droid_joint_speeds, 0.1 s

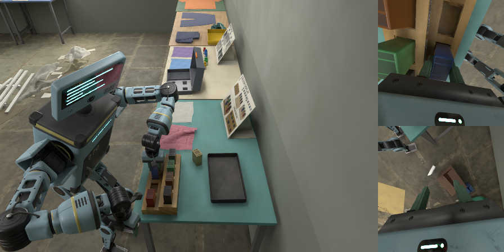R joints 144 64 -121 114 102 -83 -41, 436 -345 1007, -2 1 -100, 100 -8 -2, 60. L joints 119 23 -110 119 86 -72 20, 371 65 895, 0 1 -100, -97 -25 0, 37. Torso joints 440. Base. Camera 833 -764 1975, -23 73 -64, 96 29 -2

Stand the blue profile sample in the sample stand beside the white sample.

[0.00, 0.00, 0.00, 0.00, 0.00, 0.00, 0.00, 0.45, -0.05, -0.01, -0.04, -0.02, -0.06, 0.03, 0.01, 0.76, 0.000, 0.000, 0.000, 0.00]
